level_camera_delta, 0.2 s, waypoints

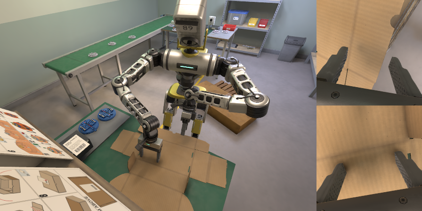R -61 714 420, -8 98 -20, -94 0 35, 79. L 128 675 557, -15 90 -40, 32 43 85, 67. Base. Camera 730, -2 66 75, 100 3 0

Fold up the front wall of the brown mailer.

R500516501501500500501 L500501497501500500500 B500500500
